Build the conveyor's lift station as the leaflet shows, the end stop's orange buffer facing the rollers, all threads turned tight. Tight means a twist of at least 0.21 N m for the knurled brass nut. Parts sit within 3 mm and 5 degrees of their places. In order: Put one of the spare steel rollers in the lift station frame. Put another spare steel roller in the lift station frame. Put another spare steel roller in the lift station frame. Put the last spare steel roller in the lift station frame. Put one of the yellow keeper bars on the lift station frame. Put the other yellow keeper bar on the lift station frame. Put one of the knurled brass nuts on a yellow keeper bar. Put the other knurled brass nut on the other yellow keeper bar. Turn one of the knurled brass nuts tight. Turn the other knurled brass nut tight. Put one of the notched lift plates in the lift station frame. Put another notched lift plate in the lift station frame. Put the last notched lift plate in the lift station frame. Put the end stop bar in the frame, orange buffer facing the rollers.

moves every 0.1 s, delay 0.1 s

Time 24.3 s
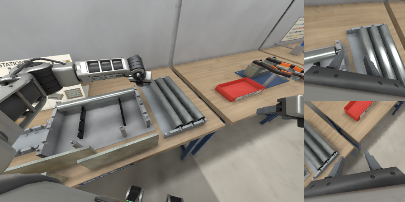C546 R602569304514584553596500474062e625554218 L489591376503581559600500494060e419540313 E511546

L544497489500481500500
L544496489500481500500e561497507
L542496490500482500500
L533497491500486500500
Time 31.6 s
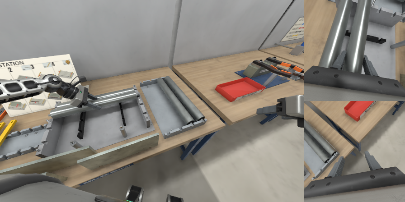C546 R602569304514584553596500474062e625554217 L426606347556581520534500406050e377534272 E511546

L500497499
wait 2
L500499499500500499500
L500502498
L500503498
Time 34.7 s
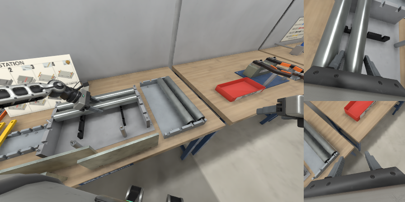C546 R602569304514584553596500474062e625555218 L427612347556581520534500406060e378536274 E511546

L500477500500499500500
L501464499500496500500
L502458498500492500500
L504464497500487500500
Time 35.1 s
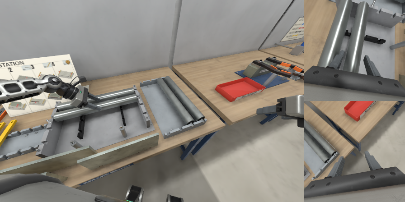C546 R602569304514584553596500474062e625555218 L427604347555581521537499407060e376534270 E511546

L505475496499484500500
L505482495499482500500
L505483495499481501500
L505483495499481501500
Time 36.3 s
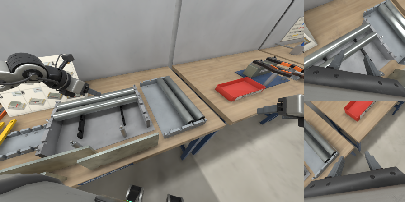C546 R602569304514584553596500474062e625554218 L433577340523583551591500460060e373528258 E511546

L503485495499483500500
L503488496499486500500
L502492497500490501500
L501496498500495501500
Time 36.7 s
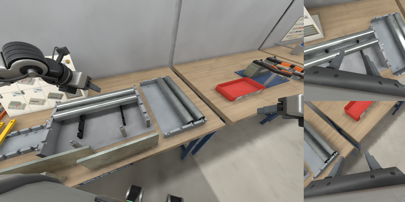C546 R602569304514584553596500474062e625554218 L434570338510583554599499483060e373529262 E511546

hold
hold
hold
B500500504
B500500515
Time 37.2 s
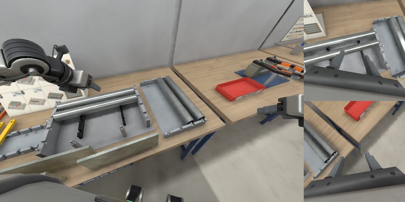C546 R602569304514584553596500474062e625554218 L434569337507583555599500488060e374529263 E511546

B500500531
R499500501 L499501499 B500500546
L498501499 B500500558
B500500566
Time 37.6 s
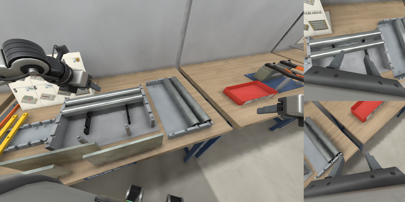C546 R601569304514584553596500474062e625554218 L434569337507583555599500488060e374529263 E511546

R499500500 B500500570
B500500570
B500500565
B500500556
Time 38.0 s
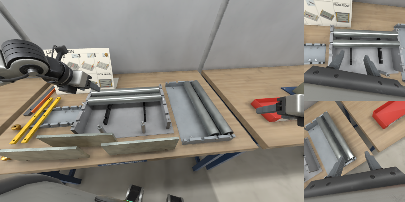C546 R601569304514584553596500474062e625554218 L434569337507583555599500487060e374529263 E511546

B500500544
R501500500 B500500530
L501499500 B500500513
R501500499 L502499501
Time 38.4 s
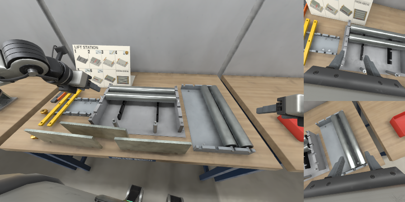C546 R601569304514584553596500474062e625554218 L434569337507583555599500487060e374529263 E511546

hold
hold
hold
R499495506500499500500
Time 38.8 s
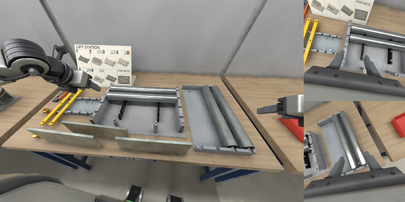C546 R601569304514584553596500474062e625554218 L434569337507583555599500487060e374529263 E511546

R498493514500498500500
R495502527501497500500
R492514538502495500500
R491520545502494500500
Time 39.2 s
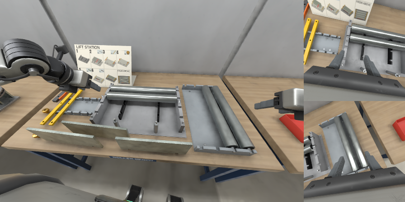C546 R601568310513584553597500476062e625554224 L434569337507583555599500487060e374529263 E511546

R491521547502494499500
R491521547502494499500
R491521546503494500500
R491521545503494500500
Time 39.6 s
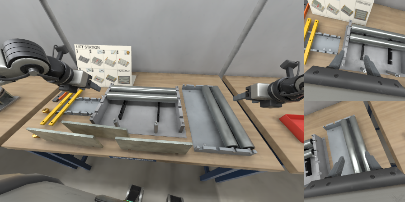C546 R597577329509582556599500485062e619563240 L434569337507583555599500487060e374529263 E511546

R492520541502495500500
R495519529502496500500
R497517516
R499511506
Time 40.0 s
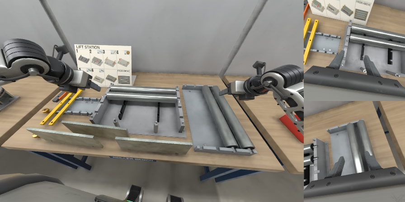C546 R594585346504581559600500492062e612568250 L434569337507584555599500487060e374529263 E511546

hold
hold
hold
R500511499
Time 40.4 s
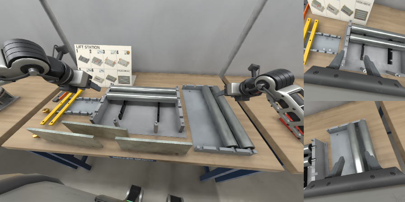C546 R593588348504580560600501492062e611569251 L434569337507583555599500487060e374529263 E511546

R500523500
R501533500
R501538500
R500539500
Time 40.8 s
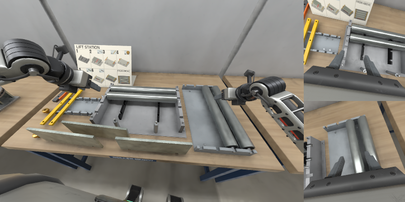C546 R593596348504580559600501492062e610571248 L434569337507583555599500487060e374529263 E511546

R500536500
R500532499
R500528499
R500522500
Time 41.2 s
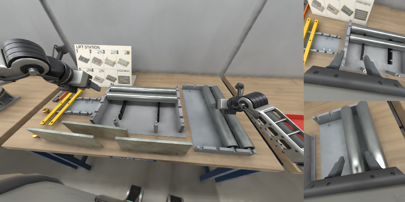C546 R593612347504580559600501492062e608576245 L434569337507583555599500487060e374529263 E511546

R499516500
R500508500
R500503500
hold
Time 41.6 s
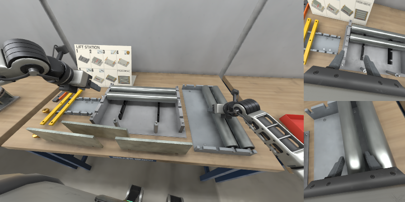C546 R593619348504580560600501492062e607578244 L434569337507583555599500487060e374529263 E511546

hold
R501500500500500500460
R500500500500500500460
R500500500500500500460
R500500500500500500490
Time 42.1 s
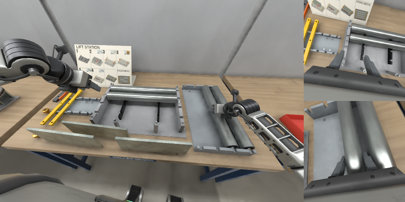C546 R593619348504580560600501492049e607578244 L434569337507583555599500487060e374529263 E511546

R500500500500500500490
R500500500500500500490
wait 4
R500488500
R500475500
R499455503e505491507
R494444504501498500500
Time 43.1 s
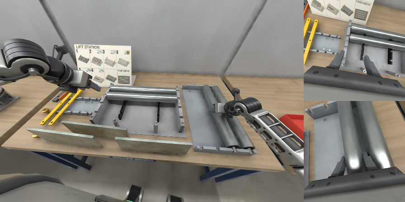C546 R593616347504581559600501492049e607577244 L434569337507584555599500487060e374529263 E511546

R481449512501492500500
R468462521501486500500
R457478528502483500500
R454487529502482500500
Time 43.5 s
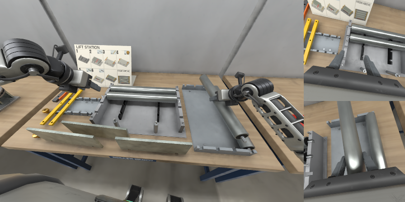C546 R586597352497581558600501504049e607572253 L434569337507583555599500487060e374529263 E511546

R452491529501481500500
R452491529502481500500
R452491529502481500500
R452492527501481500500
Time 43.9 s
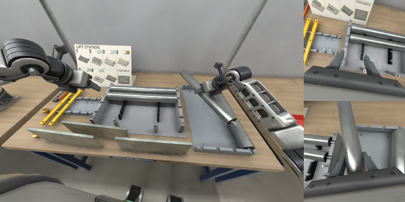C546 R566594364481581555595501532049e598570268 L434569337507584555599500487060e374529263 E511546

R452490523501482501500
R452491516501482501500
R452491509502481500500
R451492502502481500500
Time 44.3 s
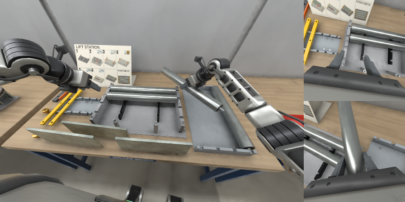C546 R546592374466581548582501557049e585564281 L434569337507584555599500487060e374529263 E511546

R450492494501482501500e475497512
R450492487500482501500
R450492480501481501500
R450492475501481501500
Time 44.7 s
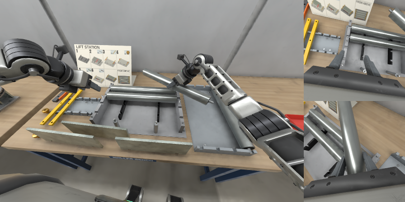C546 R524591372453581536562501578049e575562286 L434569337507584555599500487060e374529263 E511546

R450493472500481500500
R451493471500481500500
R451493471500481501500
R451494471500482501500
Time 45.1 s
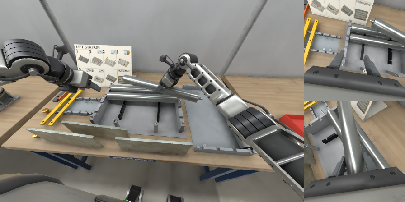C546 R503589361445581522537500593049e567562288 L434569337507584555599500487060e374529263 E511546

R454500473500483501500
R460509476500484500500
R475524484500490500500
R489535493500496501500e488516492
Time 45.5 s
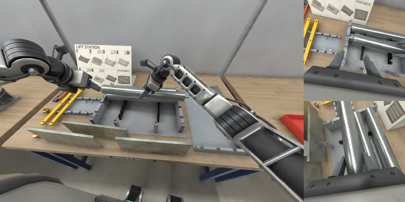C546 R483590350441580506511501599049e557561289 L434569337507584555599500487060e374529263 E511546

R499535498
R501525499
R501512500
hold
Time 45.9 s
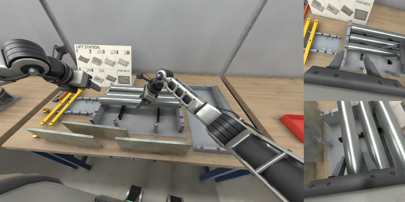C546 R480604348440580504508501600049e554567286 L434569337507584555599500487060e374529263 E511546

R500497500501500500500
hold
hold
hold
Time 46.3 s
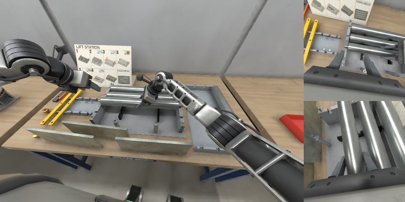C546 R480606348441580505508500600049e554568286 L434569337507584555599500487060e374529263 E511546

R500500500
R500502500499500500500
R500503499
R501503500
R501504500
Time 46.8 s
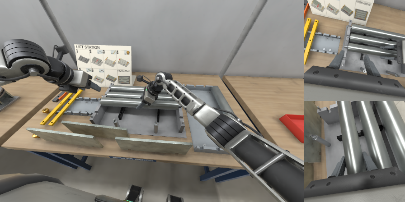C546 R480607348441580504508501600049e553568286 L434569337507584555599500487060e374529263 E511546

R501503499
R500503499
R501503500
R500503500
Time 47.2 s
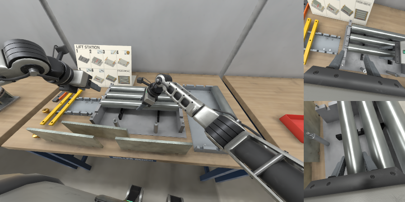C546 R480610348441581504508501600049e553568286 L434569337507584555599500487060e374529263 E511546

R500502500
hold
hold
R500500500500500499510
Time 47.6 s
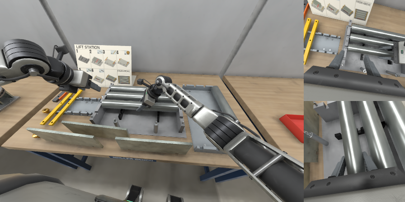C546 R480611348440580504508501600049e552569285 L434569337507584555599500487060e374529263 E511546

hold
hold
R502502499500500500500
hold
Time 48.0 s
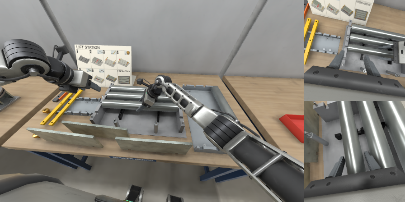C546 R480611348441581504508501600059e552568286 L434569337507583555599500487060e374529263 E511546

hold
hold
R500489500
R502477500
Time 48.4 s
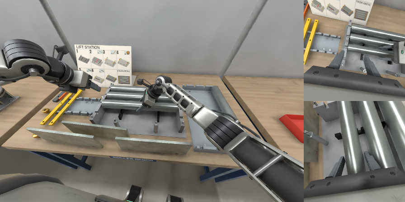C546 R480611348441580504508501600059e552569285 L434569337507584555599500487060e374529263 E511546

R512466501500504500500
R524464500500509500503
R538473501500514500500
R548487501500517500500e540512486
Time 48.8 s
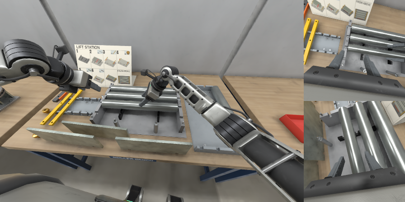C546 R487597348441580510516500599062e560567286 L434569337507583555599500487060e374529263 E511546

R554495500499519500500e540515481
R555497500499519500500
R555497500500519500500
R554497500500519500500
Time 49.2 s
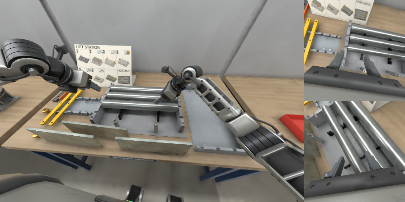C546 R510594348446580525543500590062e577572279 L434569337507583555599500487060e374529263 E511546

R554496500500519500500
R555496500500519500500
R556497500500519500500e526503477
R555497500500519500500
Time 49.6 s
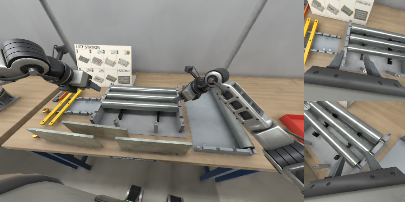C546 R534592348456580540567500574062e592573270 L434569337507583555599500487060e374529263 E511546

R555497500500519500500
R556496500500519500500
R556496499500519500500
R556497499500519500500
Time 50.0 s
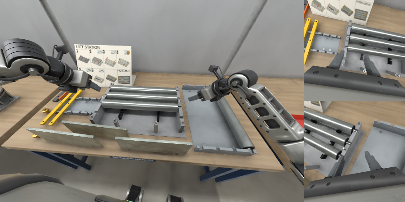C546 R558591348468580551585501552062e602573260 L434569337507583555599500487060e374529263 E511546

R556497499500519500500
R556496499500520500500
R556496498500520499500e511495485
R556497498500519499500e510496486
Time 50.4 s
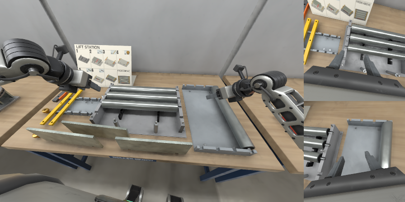C546 R582589348484580558597501526062e609570252 L434569337507583555599500487060e374529263 E511546

R556497498500519500500
R553497498500518500500
R542497498500514500500
R529498498500510500500
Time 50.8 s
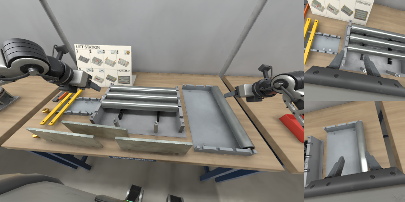C546 R605588347500580560600501499062e614568247 L434569337507583555599500487060e374529263 E511546

R515499499
R505500500500502499500
hold
hold
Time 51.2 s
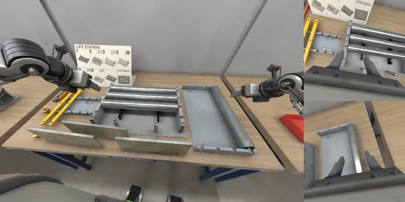C546 R611588346504580560600500492062e615567246 L434569337507583555599500487060e374529263 E511546

R499511500
R499523500
R500534500
R500538500
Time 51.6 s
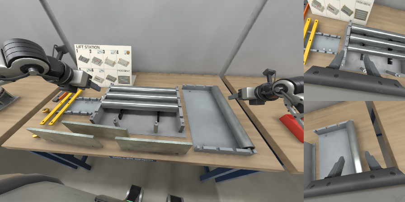C546 R611594346504580560600500492062e614568245 L434569337507583555599500487060e374529263 E511546

R500539500
R500536500
R500532500
R500528500
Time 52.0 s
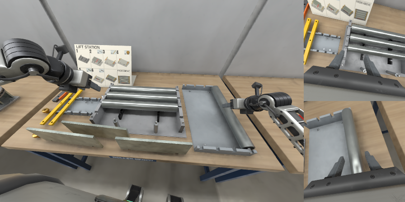C546 R611610346504580560600500492062e612573242 L434569337507583555599500487060e374529263 E511546

R500522500
R500516500
R500508500
hold
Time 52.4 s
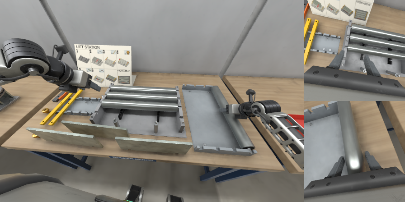C546 R611619347504580560600500492062e610576242 L434569337507583555599500487060e374529263 E511546

R500501499
R500500499500500500460
R500500500500500500460
R500500500500500500460
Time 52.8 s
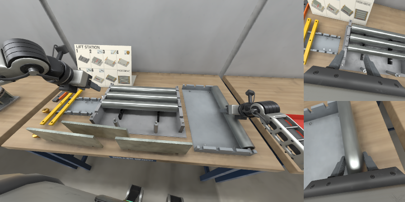C546 R611619346505580560600500492049e609576241 L434569337507583555599500487060e374529263 E511546

R500500500500500500490
R500500500500500500490
R500500500500500500490
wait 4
R500489501
R500476501
R500455502e507490503
R499444501
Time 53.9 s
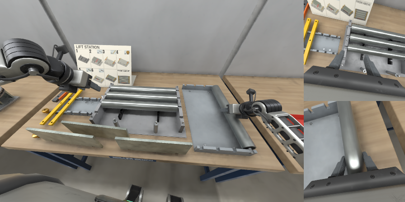C546 R610616346504581559600500493049e610575241 L434569337507584555599500487060e373529263 E511546

R496439500501498500500
R491442499501496500500
R475455498502491500500
R457472496502486500500
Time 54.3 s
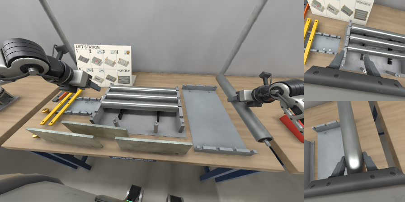C546 R609593346503581559600500495049e614569245 L434569337507584555599500487060e374529263 E511546

R446486495501482500500
R443493496501481500500
R443497495501481500500
R443498494501481500500
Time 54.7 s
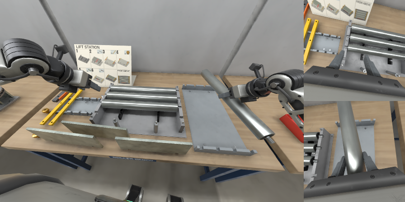C546 R591586344490580559599500516049e613568248 L434569337507584555599500487060e374529263 E511546

R443497494500481501500e486509514
R443497494500481501500
R443497493501481500500
R444497493501482500500
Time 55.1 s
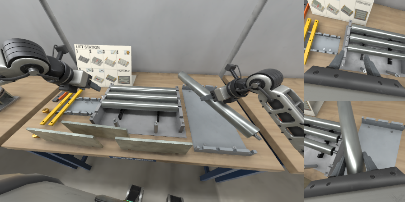C546 R563586342472580552588501547049e607572254 L434569337507584555599500487060e374529263 E511546

R444497493501482501500
R444497493500481501500
R444498492500481500500
R445497492501481500500
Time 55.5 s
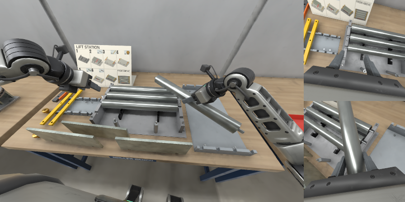C546 R539587339458580543572500570049e599573262 L434569337507584555599500487060e374529263 E511546

R445497492501481501500
R445497493500482501500
R445497492500482501500e467501521
R445497492501481501500
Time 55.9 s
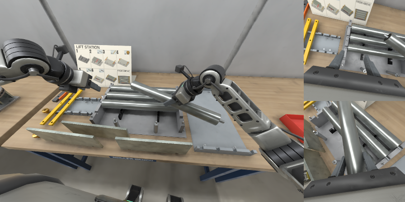C546 R515587336448580529549500587049e588573272 L434569337507584555599500487060e374529263 E511546

R446497492501481501500
R447498492500482501500
R450504492500483500500
R457513493501485500500
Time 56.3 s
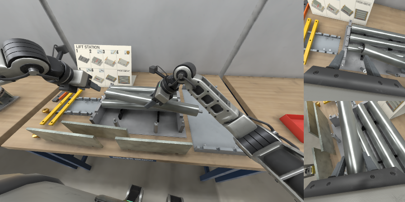C546 R492587333442580513522500598049e573571281 L434569337507584555599500487060e374529263 E511546

R473527496501491501500
R489536498500497501500
R499535499
R502525499e498512490
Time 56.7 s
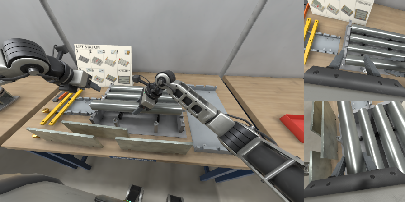C546 R479598331440580504507500600049e564573282 L434569337507584555599500487060e374529263 E511546

R502512500e498508493
R501503500e500503498
Re501500500
hold
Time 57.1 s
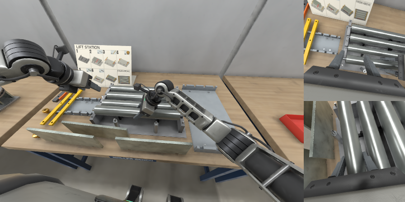C546 R479605331440580505507500600049e563576279 L434569337507584555599500487060e374529263 E511546

hold
R500500499
R500502498
R501503498
